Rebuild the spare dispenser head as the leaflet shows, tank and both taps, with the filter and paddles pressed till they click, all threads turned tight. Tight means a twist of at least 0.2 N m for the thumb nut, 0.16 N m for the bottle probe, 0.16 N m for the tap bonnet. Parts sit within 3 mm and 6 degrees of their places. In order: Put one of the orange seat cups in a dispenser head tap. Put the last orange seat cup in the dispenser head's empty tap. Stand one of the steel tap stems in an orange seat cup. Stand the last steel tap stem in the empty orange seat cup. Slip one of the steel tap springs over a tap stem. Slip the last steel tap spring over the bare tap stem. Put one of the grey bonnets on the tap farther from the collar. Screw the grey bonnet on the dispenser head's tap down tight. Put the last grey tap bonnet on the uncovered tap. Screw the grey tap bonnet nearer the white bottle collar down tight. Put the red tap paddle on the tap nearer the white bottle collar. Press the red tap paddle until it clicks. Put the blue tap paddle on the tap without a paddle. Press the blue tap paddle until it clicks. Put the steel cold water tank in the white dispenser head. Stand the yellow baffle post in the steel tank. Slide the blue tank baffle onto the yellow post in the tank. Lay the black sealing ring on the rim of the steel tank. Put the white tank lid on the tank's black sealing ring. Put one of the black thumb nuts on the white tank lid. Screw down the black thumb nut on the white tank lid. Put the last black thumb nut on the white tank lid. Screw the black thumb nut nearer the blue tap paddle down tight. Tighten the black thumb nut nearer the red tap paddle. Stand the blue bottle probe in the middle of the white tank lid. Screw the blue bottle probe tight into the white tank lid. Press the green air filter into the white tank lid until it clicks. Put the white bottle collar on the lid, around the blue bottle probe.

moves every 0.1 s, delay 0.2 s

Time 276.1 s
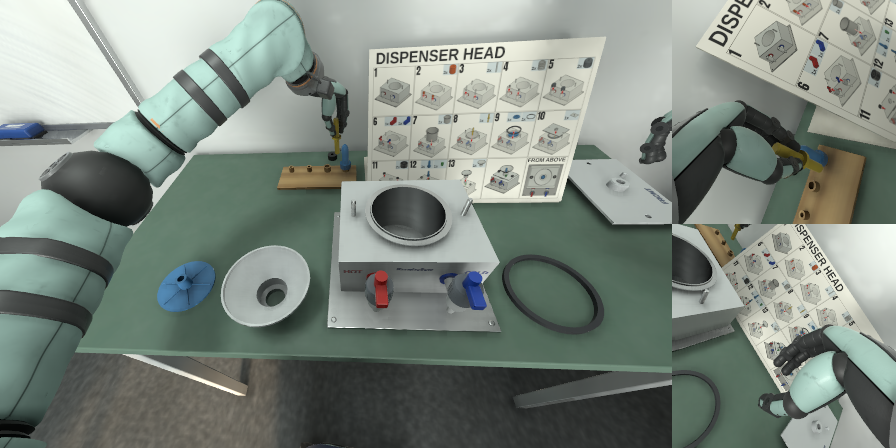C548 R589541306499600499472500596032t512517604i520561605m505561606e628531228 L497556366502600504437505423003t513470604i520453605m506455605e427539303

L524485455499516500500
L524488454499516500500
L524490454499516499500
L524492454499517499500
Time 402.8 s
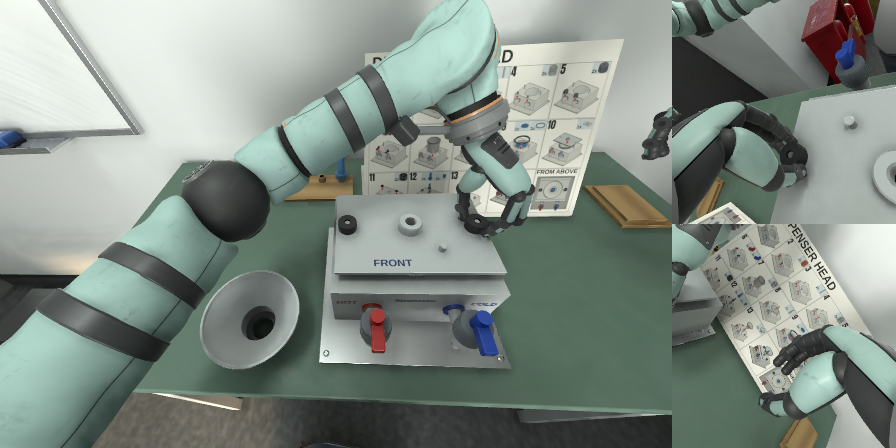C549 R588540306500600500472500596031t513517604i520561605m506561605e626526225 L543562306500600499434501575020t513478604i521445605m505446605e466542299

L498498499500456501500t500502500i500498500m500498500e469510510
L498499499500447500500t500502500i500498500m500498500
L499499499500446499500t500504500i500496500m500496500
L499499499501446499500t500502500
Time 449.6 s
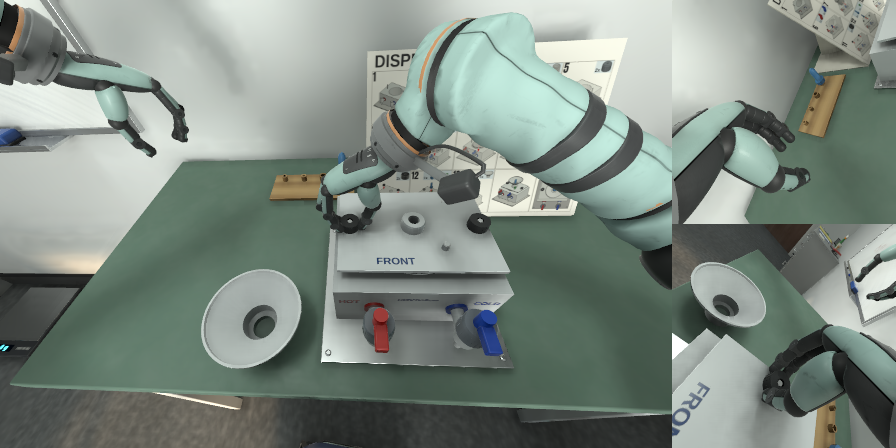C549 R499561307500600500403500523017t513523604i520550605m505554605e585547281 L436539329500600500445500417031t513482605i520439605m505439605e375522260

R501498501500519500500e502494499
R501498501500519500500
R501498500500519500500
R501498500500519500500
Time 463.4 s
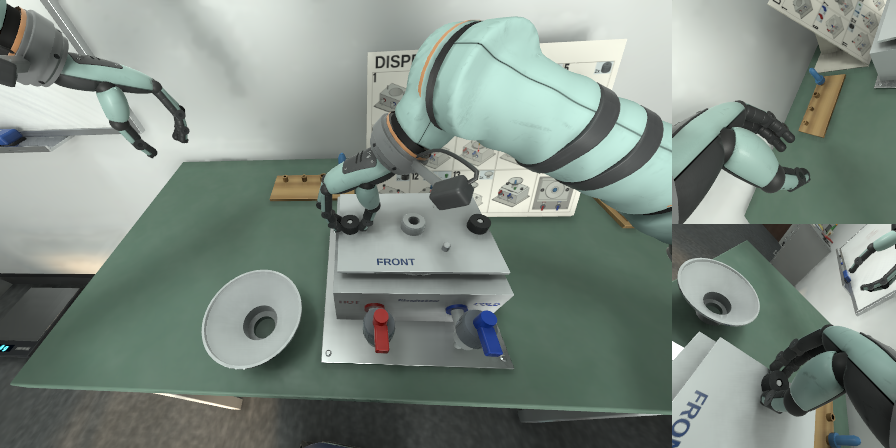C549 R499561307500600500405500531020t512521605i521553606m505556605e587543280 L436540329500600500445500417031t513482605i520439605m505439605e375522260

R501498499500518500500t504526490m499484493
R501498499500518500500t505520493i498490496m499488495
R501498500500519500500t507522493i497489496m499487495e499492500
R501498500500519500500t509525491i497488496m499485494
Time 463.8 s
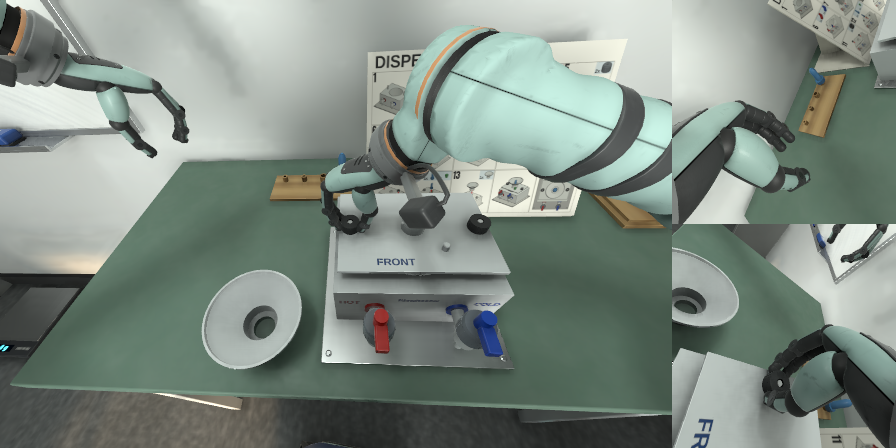C549 R499561307500600500417500555017t508522604i521549605m506554605e588538279 L436540329500600500445500417031t513482605i520439605m505439605e375522260

R502498500501518500500t510528489i497487495m499484493
R502498500501518500500m499483492
R502499501500519500500
R502498501500516500500t508527489i496490495m497482491
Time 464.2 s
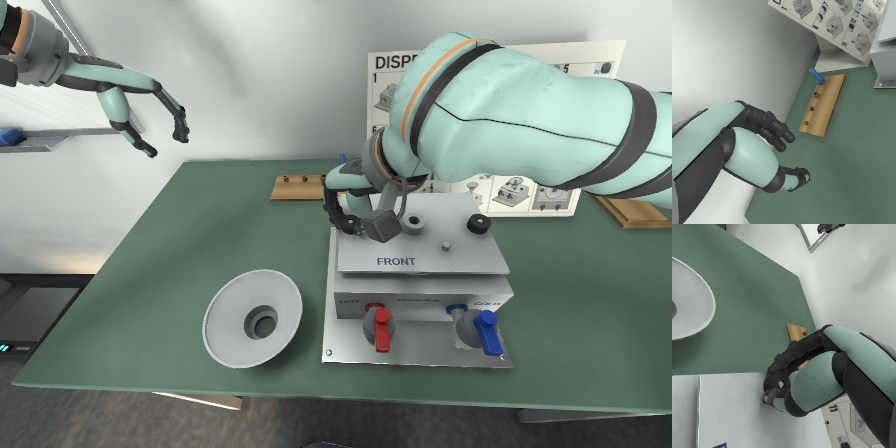C549 R499561307500600500435500576015t510523604i521546605m507554606e587532280 L436540329500600500445500417031t513482605i520439605m505439605e375522260

R503498501500509499500
Rt511528489
hold
R504498501501501500500
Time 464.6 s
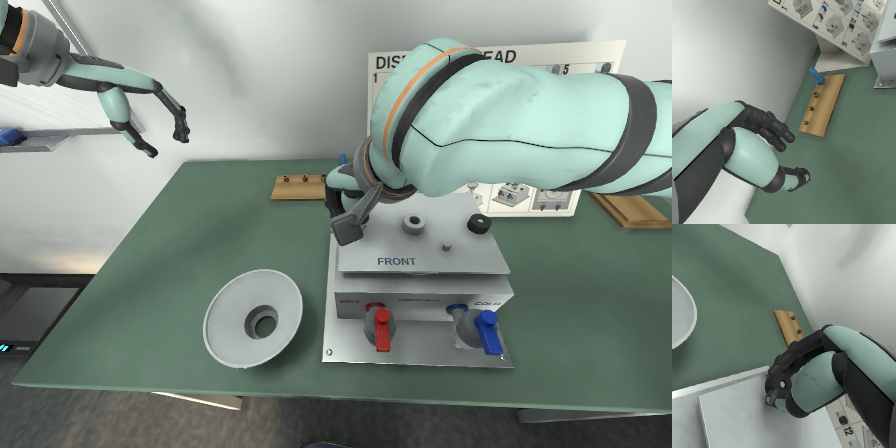C549 R499561307500600500447500585015t508523604i520546604m503555606e586529280 L436540329501600500445500417031t513482605i520439605m505439605e376522260

hold
Rt503527488i497487495m503479490
R502499499500500500500t496518492i498487495m503478490
Rt495510495m503483493
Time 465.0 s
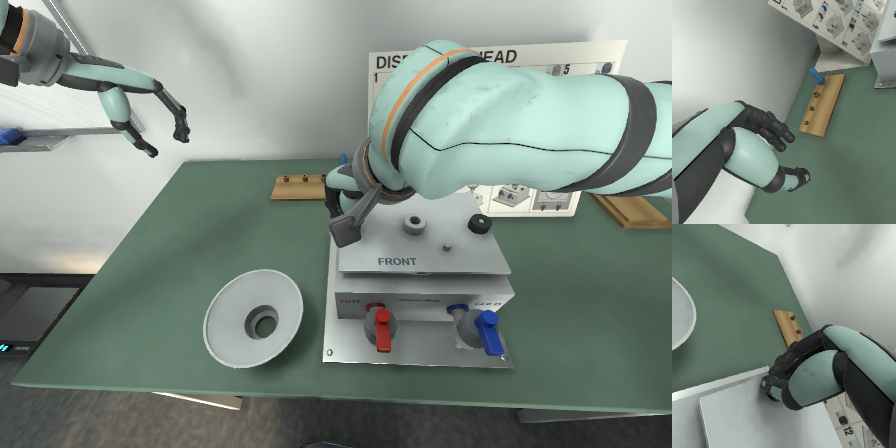C549 R499561307500600500447500585000t522540598i519544603m501552605e586529279 L436540329501600500445500417031t513482605i520439605m505439605e376522260

Rt495512494i498488495
R504498496m502483492
Rt494513494i495487495
Ri497485493m500481491
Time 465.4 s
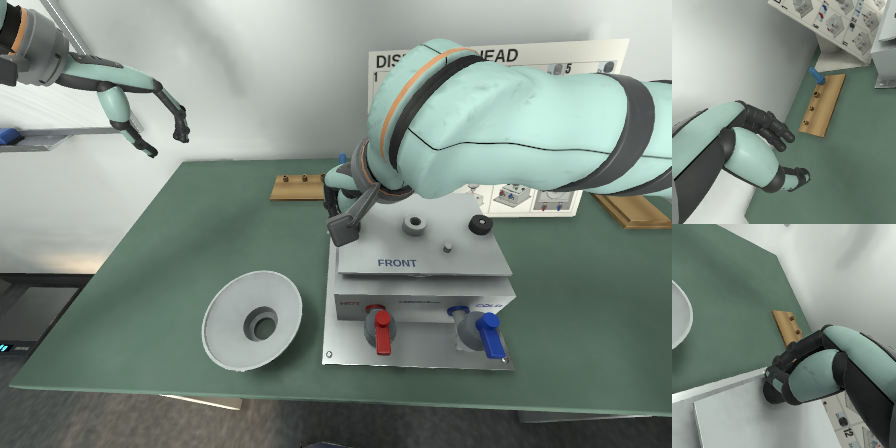C549 R498561307500600500447499585000t523540599i519544605m505551606e585528279 L436540329500600500445500417031t513482605i520439605m505439605e376521259

Rt495514493i497484493
Rt495513492m497481491
R506499497t497510494i498486494m500483491
R507499498500502499500t494498499i497497498m502491495
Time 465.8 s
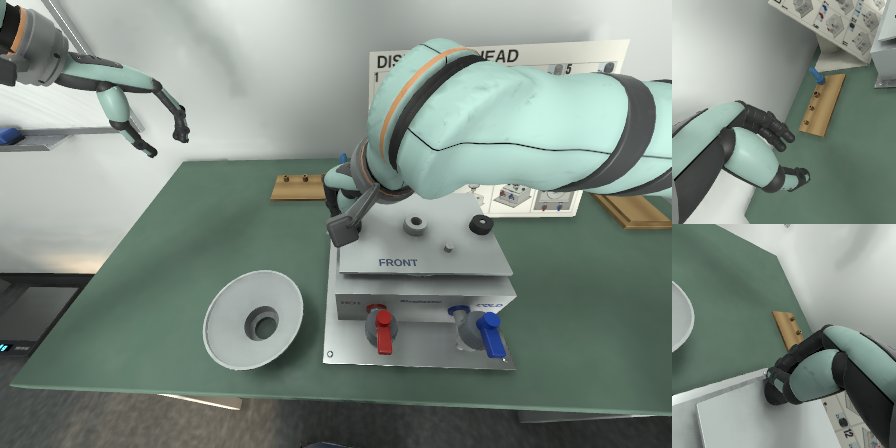C549 R498561307500600501447499585000t521541599i521545606m503550606e585528279 L436540329501600500445500417031t513482605i520439605m505439605e376521259

R507498498499494499500t492482504i498510501m500505499
R506498497499476499500t491475504i501517501m497511499
R506499498500462500500t490471505i501516501m498511499
R506501500500457500500t488470505i500510500
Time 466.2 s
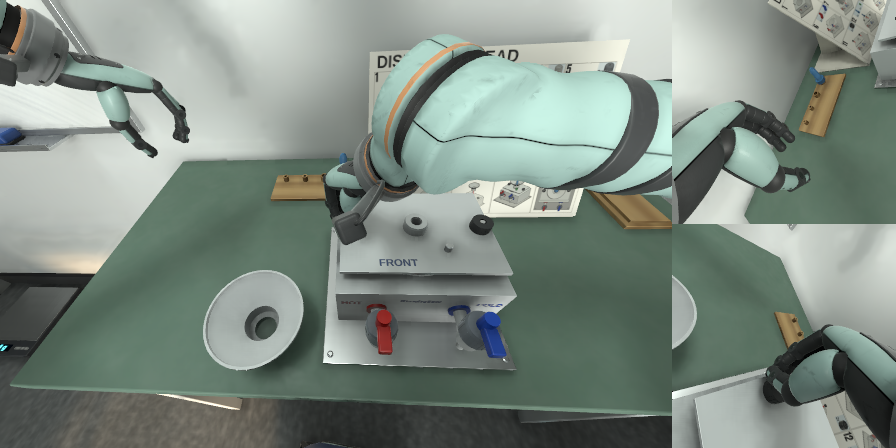C549 R499561307501600500435501576004t522537599i520553606m506555605e587531279 L436540329501600500445500417031t513482605i520439605m505439605e376522260

R503501502500455501500t487478502m500503500
R499499501500455501500t496496501e487527507
R499498498500464500500t501506500i500491499m500496500
R500498496500483500500t503507500m500495500
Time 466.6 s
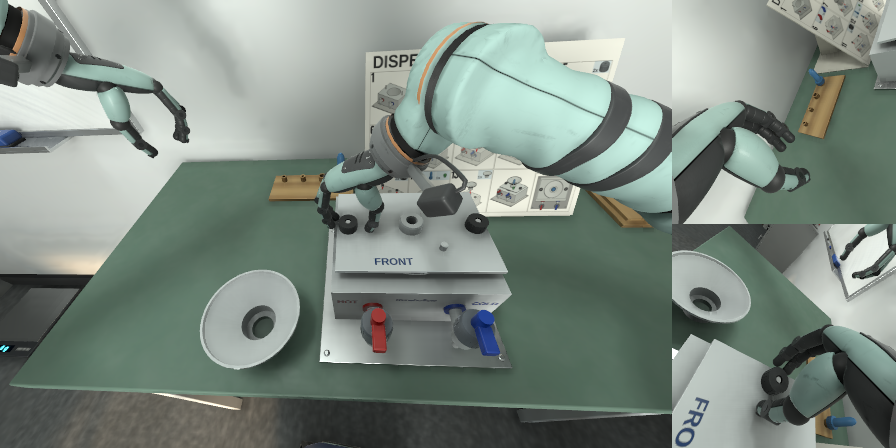C549 R499561307500600500402500519042t509508604i520563606m505562605e585544280 L435540329500600499445500417031t513482605i520439605m505439605e375522259

R502498497t502506500i500491499
Rt501504500i500493499m500495500
R502499499500504500500t501504501i500494500m500495500
R500499499500511500500t501504501i500499500
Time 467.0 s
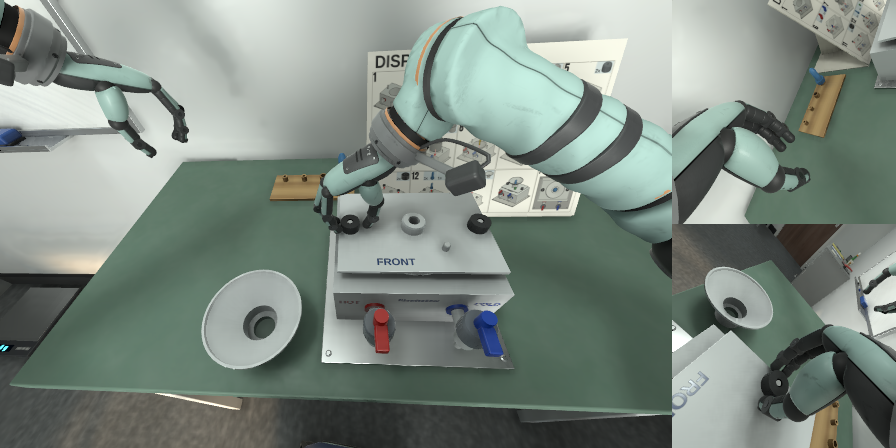C549 R500561307500600500400500504027t512516604i520553606m505557605e584545281 L436539329500600500445500417031t513482605i520439605m505439605e375522260

R500499499500516500500t500504501m500501500
R501499499500518500500t500506500m500501500
R501498499500519500500t500507500
R501498499500519500500t501506499i499496499m500497499
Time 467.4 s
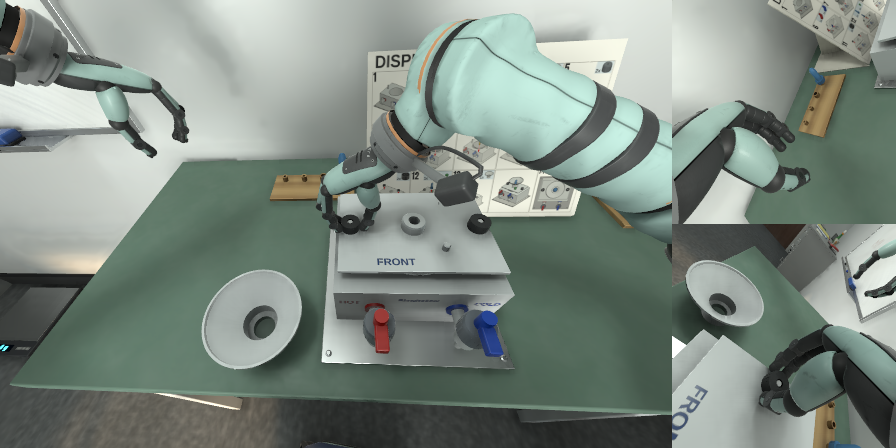C549 R499561307500600500403500525022t512520605i521552606m505556605e587543280 L436539329500600500445500417031t513482605i520439605m505439605e375522260

R501499499501518500500t502515496i498490497m500491497
R500498499501518500500t503522492i497486495m500488495
R500498499500518500500
R501498500500518500500t506523492m499488495
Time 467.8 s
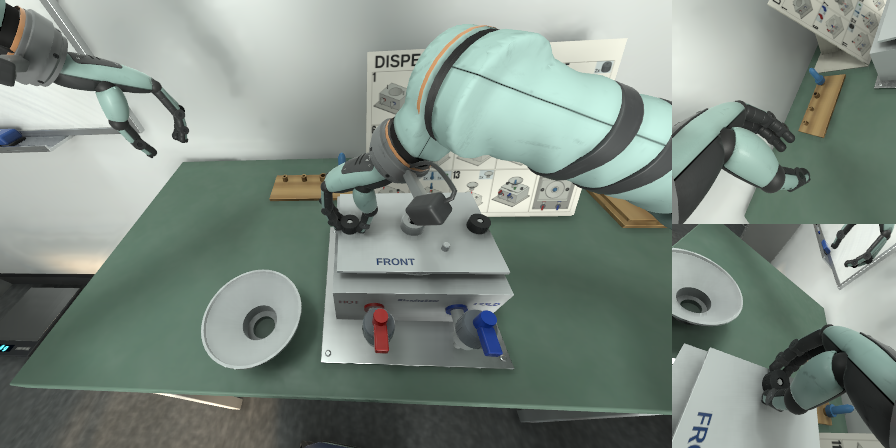C549 R499561307500600500414500551018t510522605i520551605m506554605e588538279 L436539329500600500445500417031t513482605i520439605m505439605e375522260

R501498500500518500500t508526491i498487495m499487495
R501498500500518500500t509529489i497486495m499485494
R502498501501518500500t508531487i497486494m499483493
R503498501501519500500m498483492
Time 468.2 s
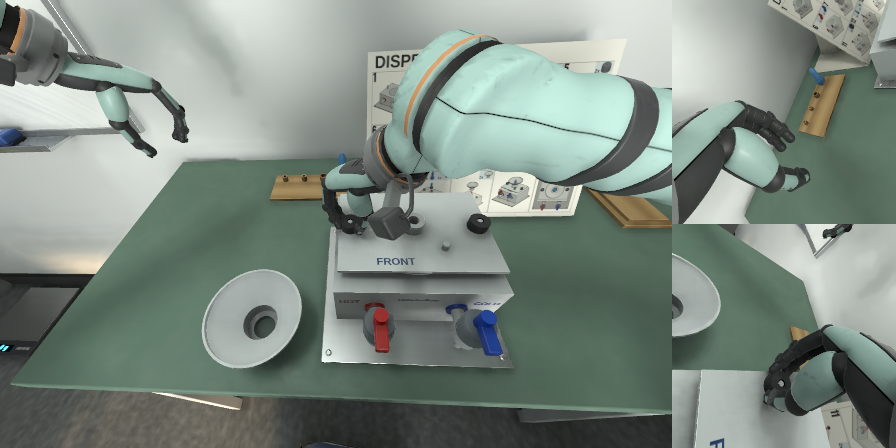C549 R499561307500600500431500573016t510523604i520548605m506555605e587532279 L436539329500600500445500417031t513482605i520439605m505439605e375522260

R503498501500515500500
R503498502500508500500t510530487m497482491
hold
Rt513531487i498489496
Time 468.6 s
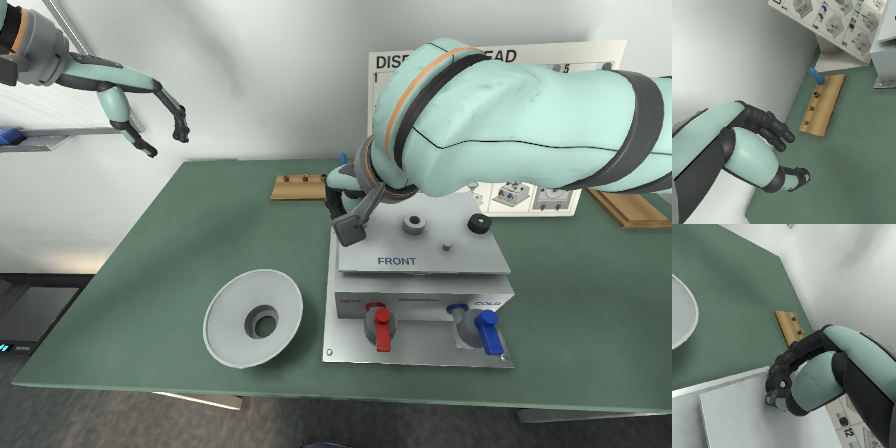C549 R499561307500600500447500585015t507523604i519546604m505555606e586527279 L436540329501600500445500417031t513482605i520439605m505439605e376522260

hold
R501499499500500500500
R501499499
Rt507529487i498488495m500479491
Rt496516492i498489495m501483493
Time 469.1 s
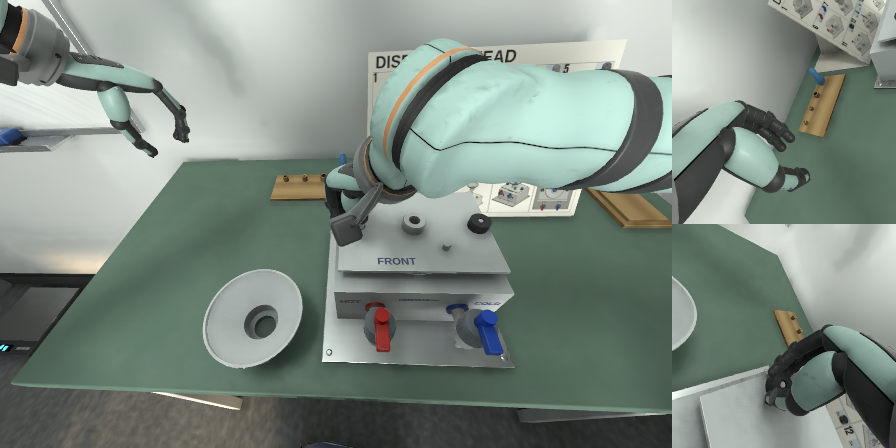C549 R498561307499600500447500585006t518531603i519544604m504555605e585527279 L436540329500600500445500417031t513482605i520439605m505439605e376522260

hold
Rt495514493i495487495m496485494
Rt495514492m497484493
R505498498t497511493i497488495m499485493
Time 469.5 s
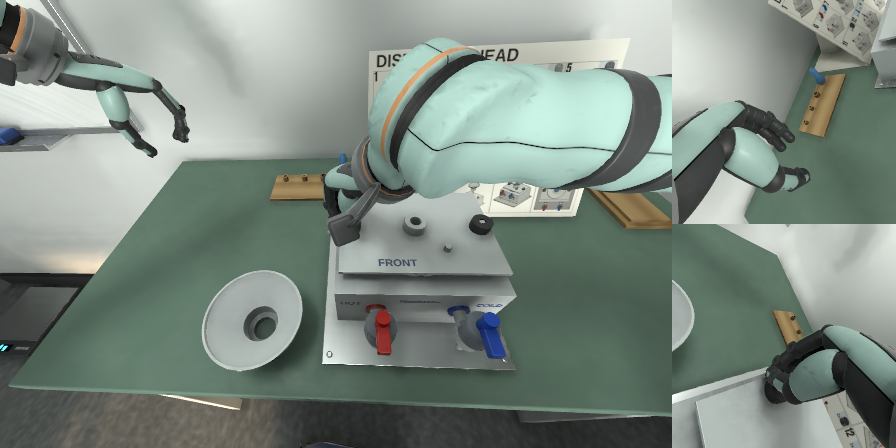C549 R498561307499600500447500585000t522541599i522545605m507551605e585527278 L436540329500600500445500417031t513482605i520439605m505439605e376521259

R507498500500502499500t495498499i502496498m501493496
R508498500500494499500t493482504i503510501m501505499
R507498499500476499500t491475505i501517501m499510500
R506498498500462500500t490472506m499511500
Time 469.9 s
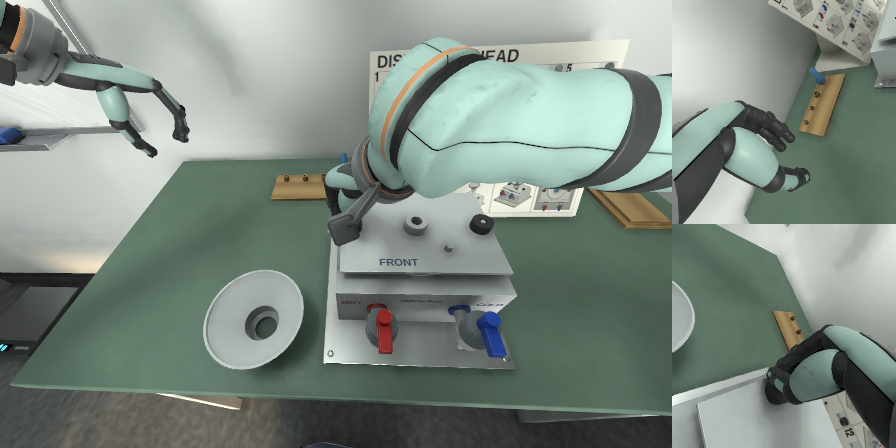C549 R499561307500600500447500585000t522541598i519546605m506551605e586527279 L436540329501600500445500417031t513482605i520439605m505439605e376521260

R506500500500457500500t488469506i501509500m500507501
R505502502500455501500t487473503m500502500
R501500501500454501500t493490500i501500499e488528507
R498498498500463500500t500508500i500491499m500495500
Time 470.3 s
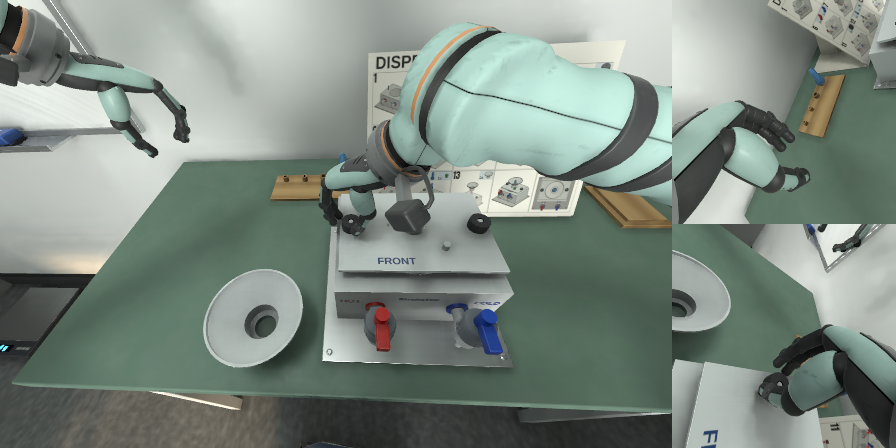C549 R500561308501600500410501544035t514515604i520562606m505562605e588539280 L436539329500600500445500417031t513482605i520439605m505439605e375522260

R499498496500483500500t503509500i500492499m500495500
Rt503508500m500495500
R503499498t502505500i500494500m500495500
R502499499500504500500t501504500m500495500
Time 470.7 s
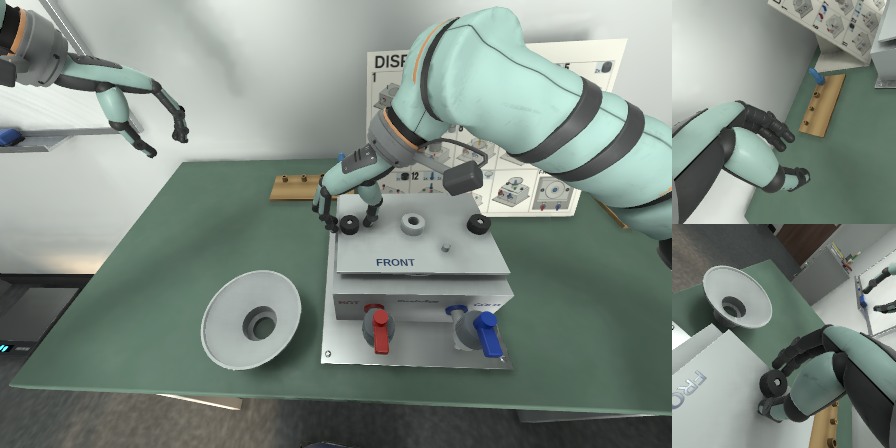C549 R499561307500600500400500504028t512516604i520555605m505558605e585544281 L436540329500600500445500417031t513482605i520439605m505439605e375522259

R501499499500511500500t500504500i500495500m500495500
R501498499500517500500t500504500i500500499m500500499
R501498499500519500500t500502500m500501499
R501499500500519500500t501510498i499493498m500493497
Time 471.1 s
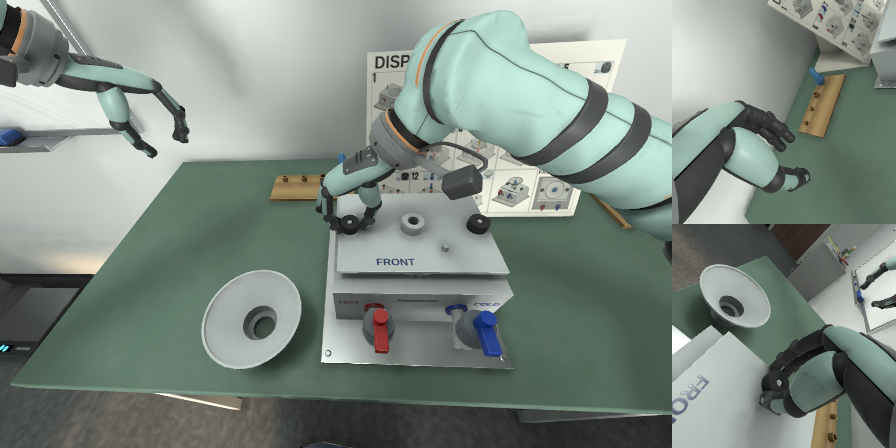C549 R499561307500600500401500515021t513519604i520552606m505554606e587542280 L436540329500600500445500417031t513482605i520439605m505439605e375522260

R501498500500518500500t502520494i498487496m499487495
R501498499500518500500t504529489i497482494m499483493
R501498499501518501500t504528489
R501498499501518500500t505529488m499484493
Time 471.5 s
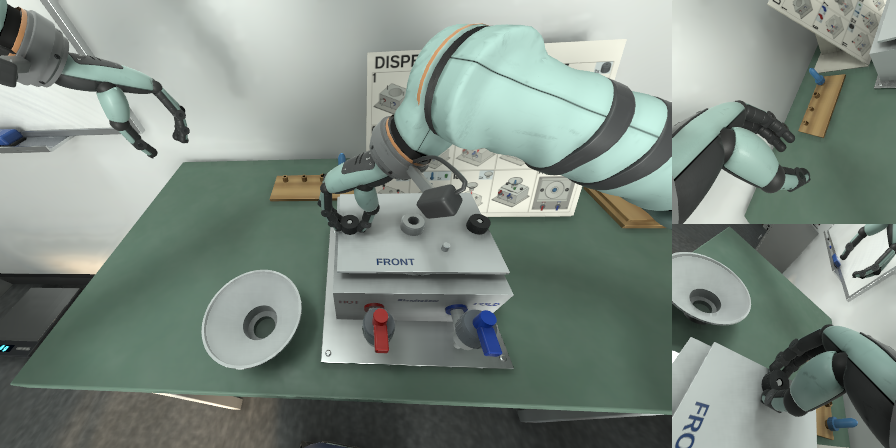C549 R499561307501600500409501542018t512522604i521550605m505554605e588538279 L436540329500600500445500417031t513482605i520439605m505439605e375522260

R501498500500518500500t507527490i496487495m499485494
R501498500500519500500t509529488i496486494m499483492
R502498500500519500500
R502499501500519500500t511529488
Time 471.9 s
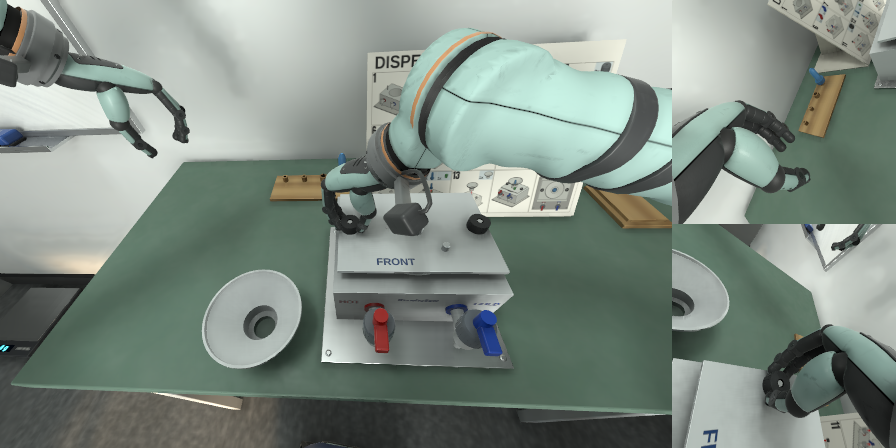C549 R499561307500600500424500565016t507522604i520549605m504554605e588532279 L436540329500600500445500417031t513482605i520439605m505439605e375522260

R503499502500519499500
R504498501501515499500
R504498501501508500500
hold
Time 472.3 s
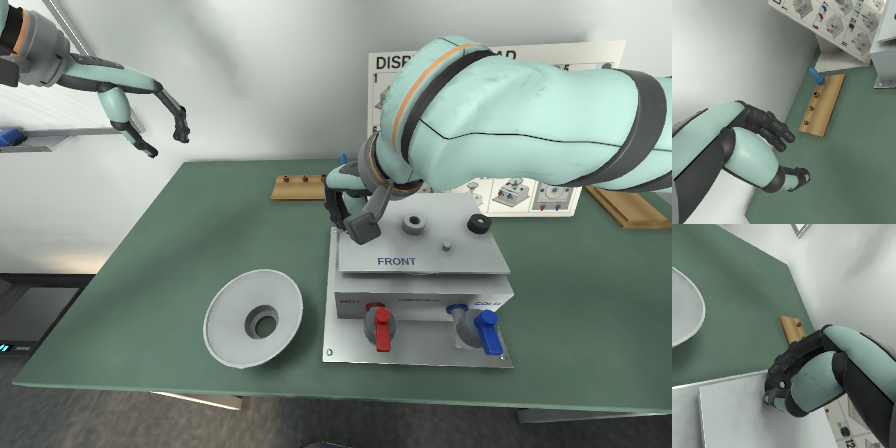C549 R499561307500600500444500583015t509523604i520546605m502554606e586526279 L436540329500600500445500417031t513482605i520439605m505439605e376522260

Rt505528488i497487495m502479490
hold
R502499499500500500500t501526489m501478490
hold
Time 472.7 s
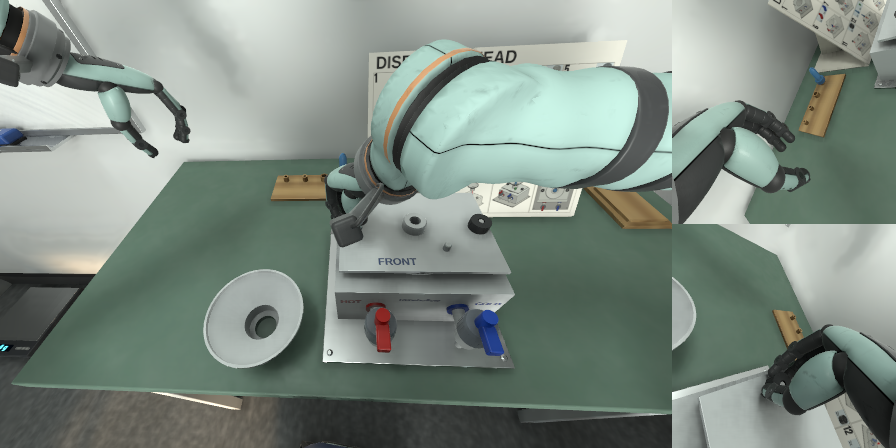C549 R499561307500600500447500585012t516526603i520545605m505555606e586525279 L436540329500600500445500417031t513482605i520439605m505439605e376522260

hold
hold
R504499500500501500500t501518494i498493497m499485494
R505498501500500499500t500504499i499499500m500496499
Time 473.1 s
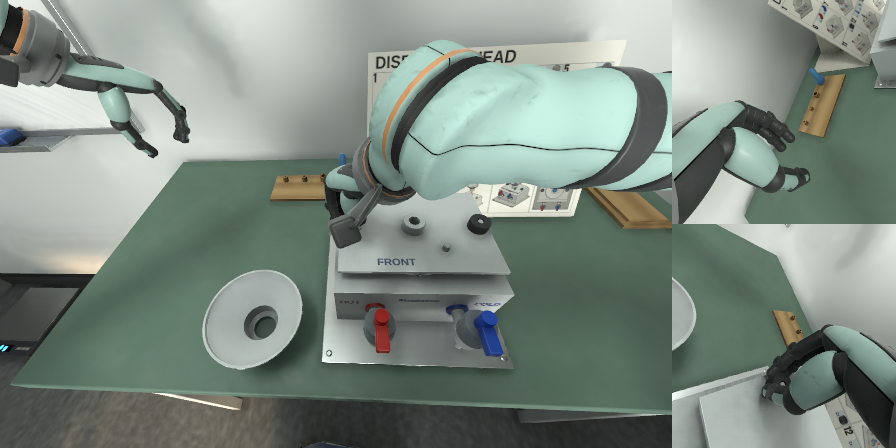C549 R499561307500600500447499585011t515525603i520544604m505554606e586525279 L436540329500600500445500417031t513482605i520439605m505439605e376522260

R504498501500484499500t500499500i500501500m500501500
R504499501499466499500t500499500i500501500m500501500
R504499501500458500500t499499499i500501499m500502499
R503499500500456501500t498498500i499500499m500502500
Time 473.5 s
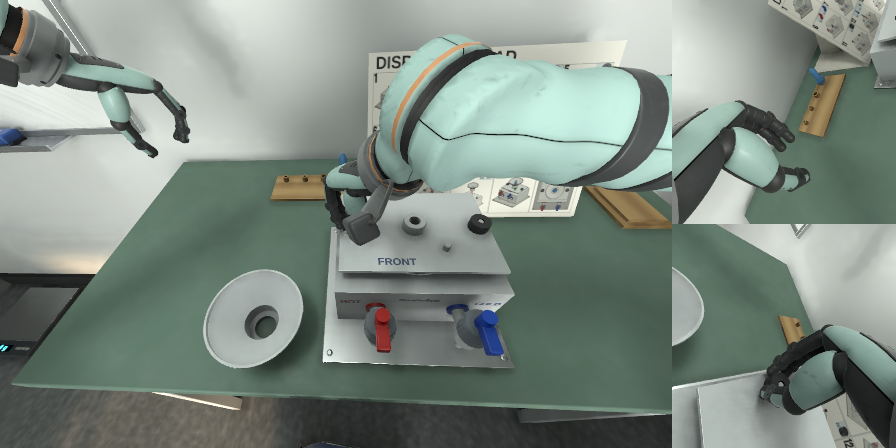C549 R499561307501600500423501564017t517523604i522548606m505556607e588531279 L436540329500600500445500417031t513482605i520439605m505439605e375522260

R501499500500455500500t497495500i499506499m500506499
R501499499500457500500t496499501i498500500m500495499
R501499498500474501500m500493499
R501499497t498501501i499499500m500494500
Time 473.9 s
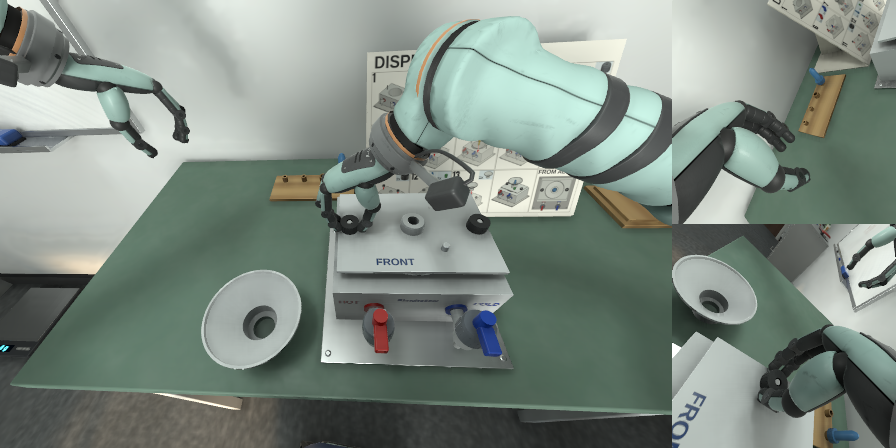C549 R499561307500600500400500507024t514519604i521553606m506557606e586541280 L436540329500600500445500417031t513482605i520439605m505439605e375522260

Rt499500500m500497500
R502498498500502500500t501513497i498492498m500495498
R501498499500508500500t502524493i498487496m499489495
R501499499500514500500t503531487i497483493m499485492
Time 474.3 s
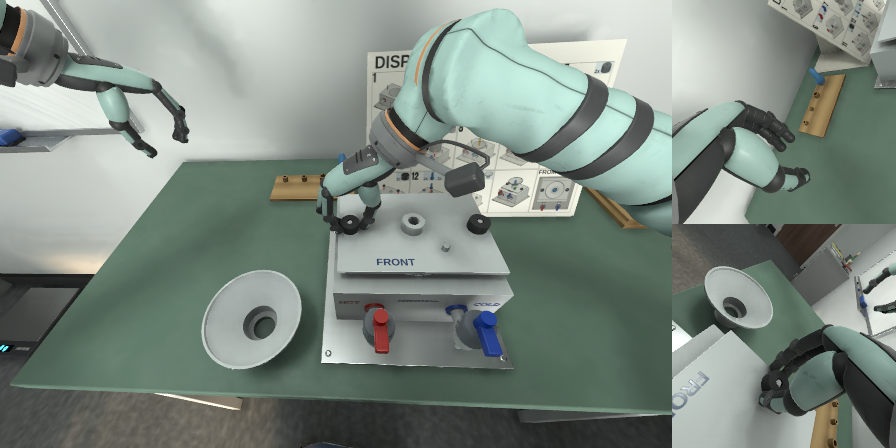C549 R500561307500600500400500505021t513520605i520552606m506554606e586542281 L436540329500600500445500417031t513482605i520439605m505439605e375522260

R501498499500517500500t502527490i497486494m499486493e505498498
R501498499500519500500t502522493i497489496m499488495
R501498500500519500500t504524491i497488495m499486493
R501498501500518500500t507527489i498487495m499485493
